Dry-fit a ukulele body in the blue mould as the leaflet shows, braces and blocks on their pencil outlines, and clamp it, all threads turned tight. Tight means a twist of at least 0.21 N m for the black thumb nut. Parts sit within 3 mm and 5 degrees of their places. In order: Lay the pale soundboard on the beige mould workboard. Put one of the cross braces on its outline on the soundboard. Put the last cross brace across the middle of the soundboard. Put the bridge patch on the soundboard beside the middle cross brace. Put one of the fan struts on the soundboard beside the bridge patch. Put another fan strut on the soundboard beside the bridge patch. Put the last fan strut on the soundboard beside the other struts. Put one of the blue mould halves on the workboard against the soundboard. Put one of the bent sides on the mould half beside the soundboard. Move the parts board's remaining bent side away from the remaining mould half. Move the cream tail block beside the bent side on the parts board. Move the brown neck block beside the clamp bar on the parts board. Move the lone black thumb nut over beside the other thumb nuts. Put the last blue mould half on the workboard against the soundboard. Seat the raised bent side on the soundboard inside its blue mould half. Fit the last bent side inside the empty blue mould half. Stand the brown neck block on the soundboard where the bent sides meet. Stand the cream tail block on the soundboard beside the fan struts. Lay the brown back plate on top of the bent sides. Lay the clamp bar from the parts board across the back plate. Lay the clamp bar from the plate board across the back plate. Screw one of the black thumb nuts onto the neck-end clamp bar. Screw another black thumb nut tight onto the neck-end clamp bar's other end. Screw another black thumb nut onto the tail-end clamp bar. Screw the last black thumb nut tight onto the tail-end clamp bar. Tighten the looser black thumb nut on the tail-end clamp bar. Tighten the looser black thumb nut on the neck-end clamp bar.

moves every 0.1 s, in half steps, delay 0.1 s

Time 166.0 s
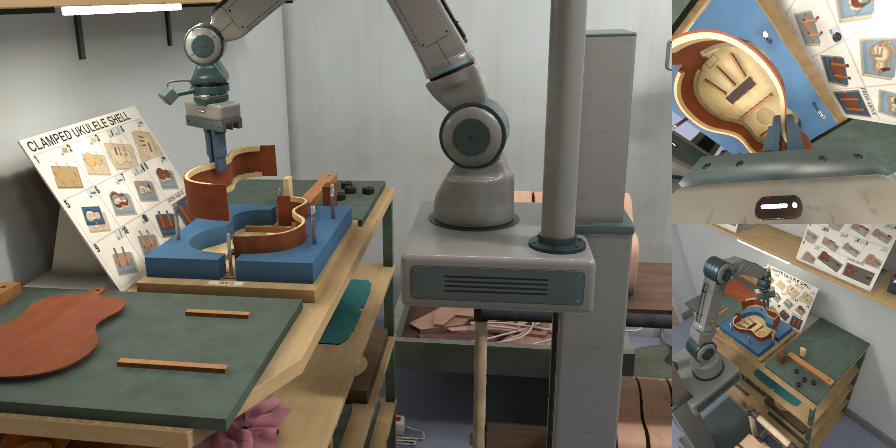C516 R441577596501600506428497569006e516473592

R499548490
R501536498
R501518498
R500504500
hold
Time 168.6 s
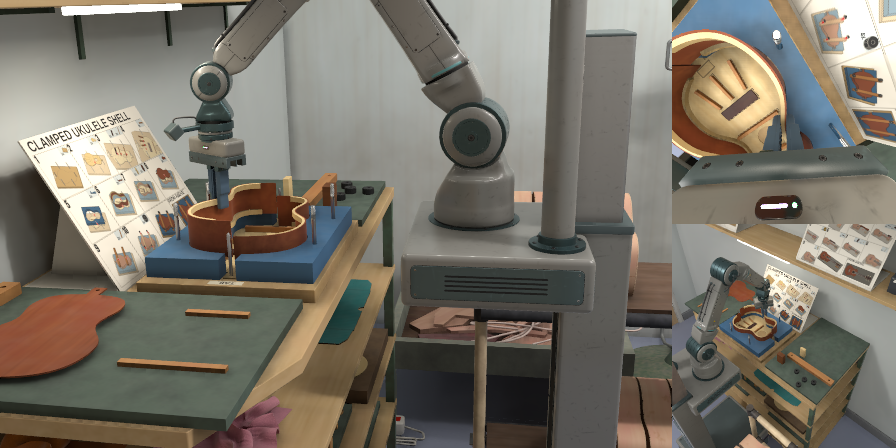C516 R442591595499600500426499568006e511476595

R502520501
R500526500
R500524500
R500518500
R500512500
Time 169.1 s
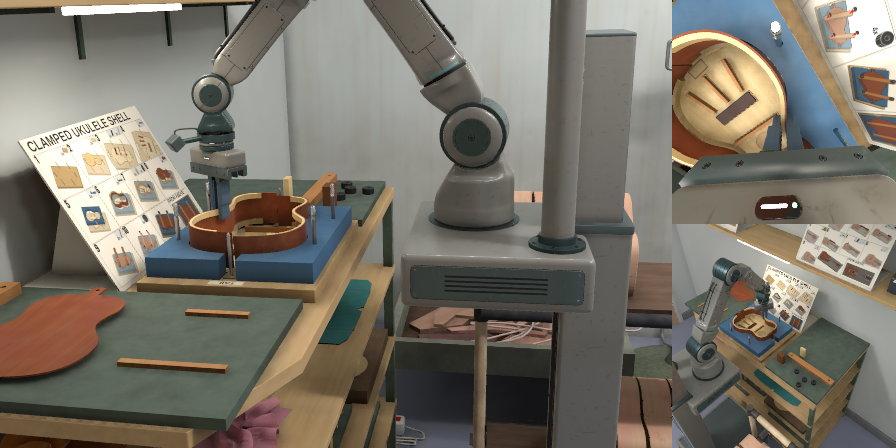C516 R442597595499600500426499568006e507478595

R500506500
hold
hold
R500500500500500500511
hold
hold
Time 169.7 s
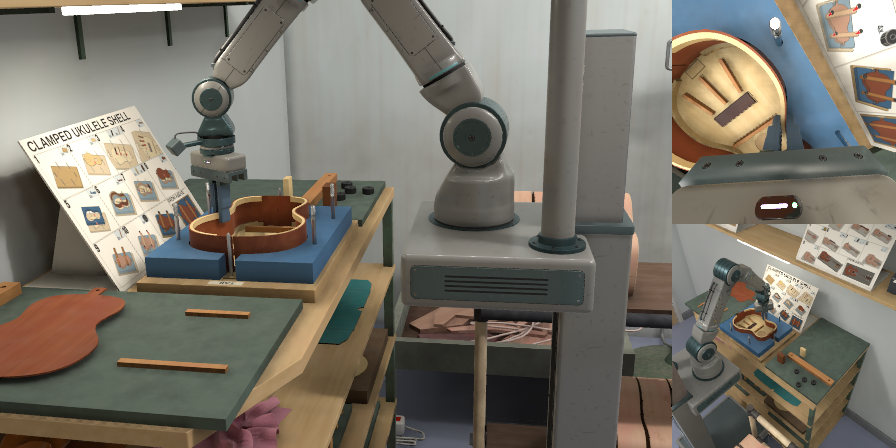C516 R442597595499600500426499568017e507478595

hold
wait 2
R500480500
R502460504500502500500
R516456521500510500500
R533464540500518500500
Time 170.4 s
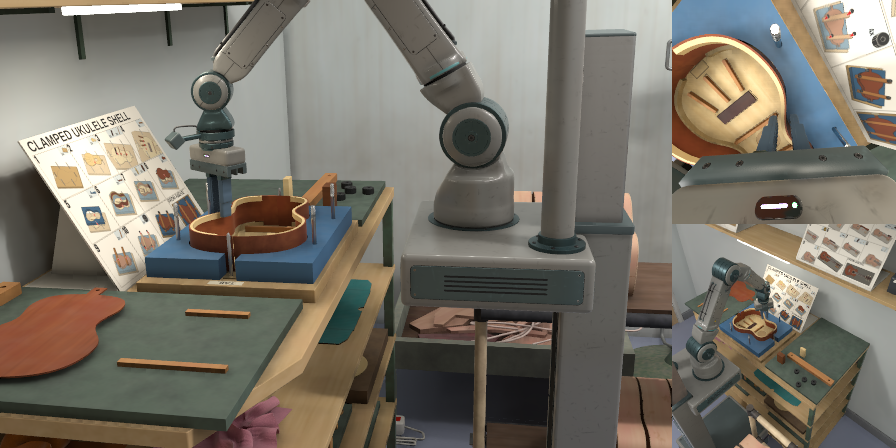C516 R443592595499600500427499569017e511475594

R550474561498528499500
R563484576498538499539e549478519
R567488583500542500500
R567490583501540498500
R567494583501540498500
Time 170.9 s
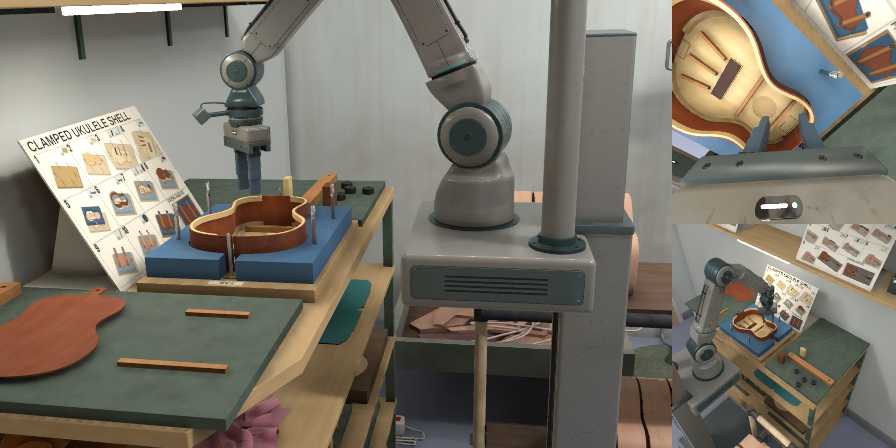C516 R458586614499600500452499588056e524470598

R567500583500542500500
R569504584500542500500
R569508584501540498500
R567514583501540498500
R566518582500540500500
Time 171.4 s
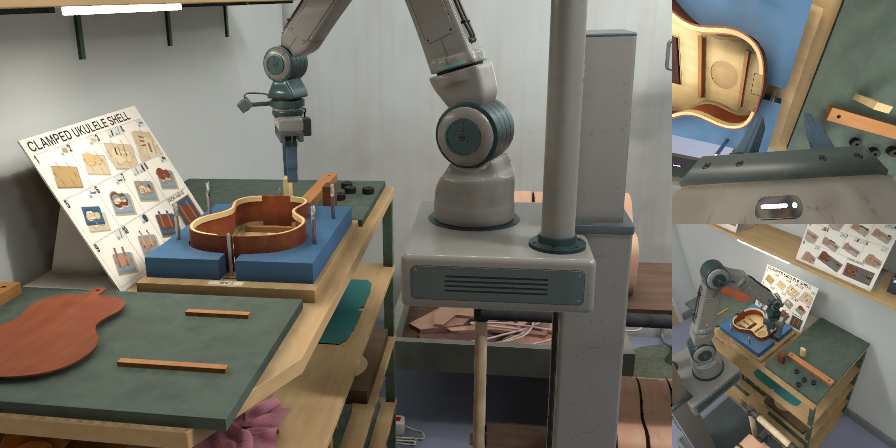C516 R477587637499600501489499599056e531468602

R563518578500538500500
R555518569500532500500
R537518547501522498500
R520518525501512498500
R508512509500506500500
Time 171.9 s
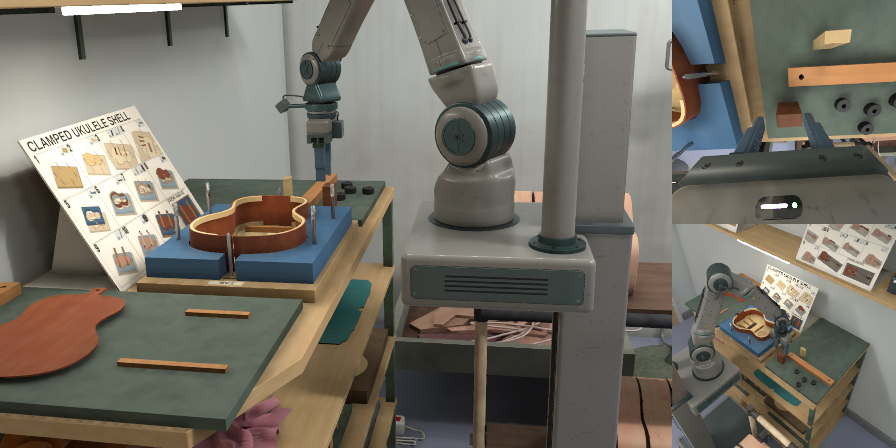C516 R491592654500600500518500598056e531470608

hold
hold
R498500499
hold
hold
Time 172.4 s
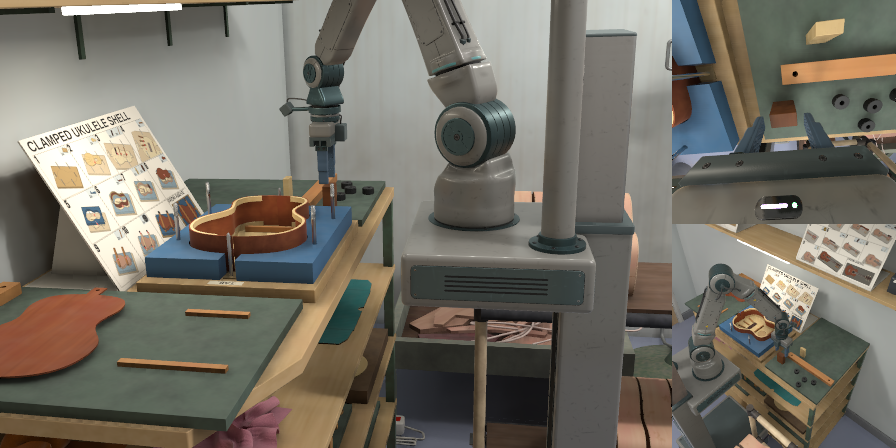C516 R492593654500600500520500598056e531470609

R500516500500498500500e497504512
R501530498500496500500
R501532498500496500500
R499524497
R501512498
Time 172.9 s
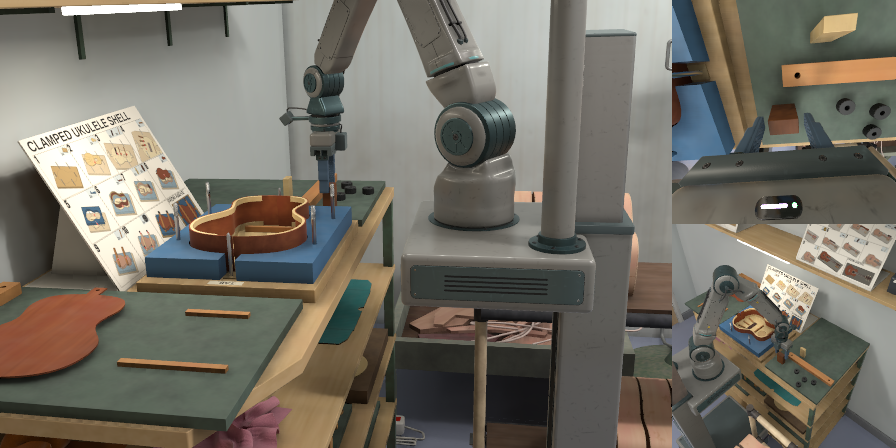C516 R492599654500600500518500598056e528472612

R500504500
hold
hold
R500500500500500500460
R500500500500500500460
R500500500500500500460
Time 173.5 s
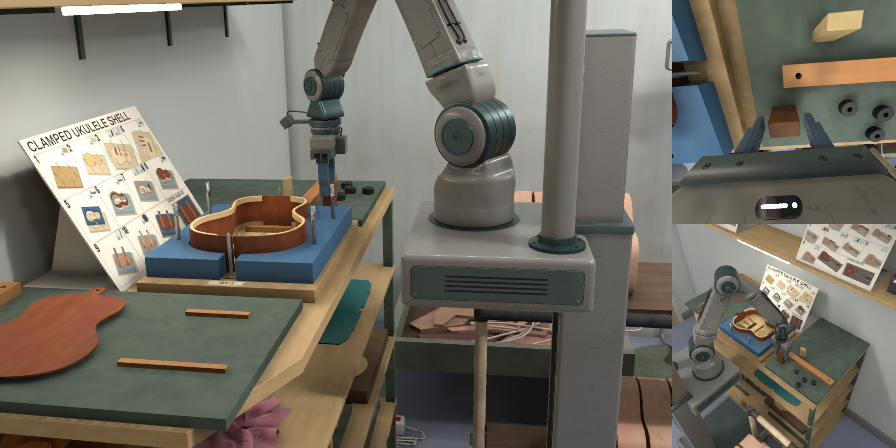C516 R492600654499600500518500598045e528472613

R500500500500500500490
R500498500500500500490
R500498500500500500490
R500500500
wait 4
R498482496500496500500
R493462492500490500500
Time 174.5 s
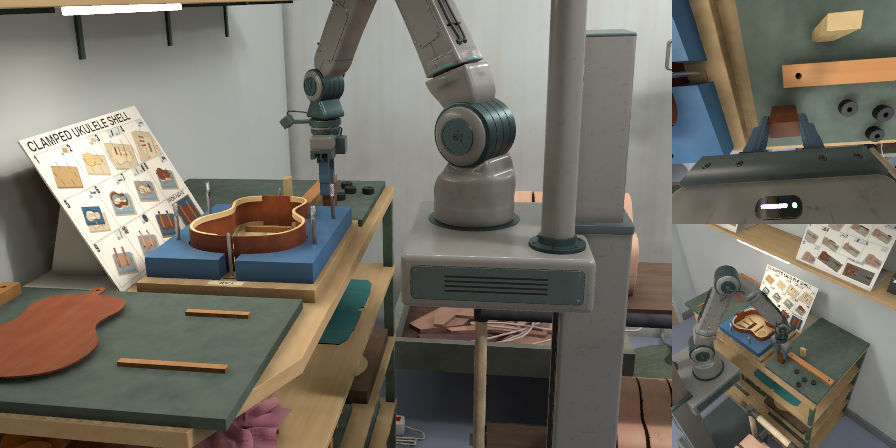C516 R492599654499600500517500599041e528471612

R485446475500472500500
R473436459500452500500
R465430449500440500500
R460430445498434499500
R460436445498432499500
